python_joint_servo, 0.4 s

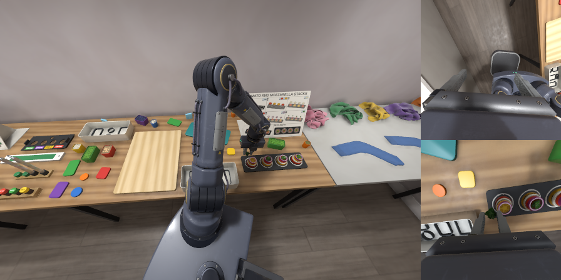R joints 67 19 -53 114 36 42 -71, -54 -535 877, 0 1 -100, -93 -36 -1, 26. L joints 68 -13 66 81 -8 103 -5, 334 270 1249, 0 0 -100, 0 -100 0, 110. Torso joints 517. Base. Head -70 52. Camera -4 -72 1523, 21 -58 -79, -94 -34 0
right.servo_j([1.162, 0.323, -0.917, 1.986, 0.629, 0.731, -1.238])
right.gripper.move(0.026)
left.servo_j([1.190, -0.233, 1.149, 1.419, -0.140, 1.800, -0.083])
left.gripper.move(0.110)
torso.move(0.517)
base.move(0.000, 0.000, 0.000)
head.move(-1.224, 0.907)

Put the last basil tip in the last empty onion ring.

right.servo_j([1.356, 0.418, -0.850, 1.914, 0.738, 0.768, -1.410])
right.gripper.move(0.025)
left.servo_j([1.190, -0.233, 1.148, 1.420, -0.141, 1.800, -0.083])
head.move(-1.222, 0.906)
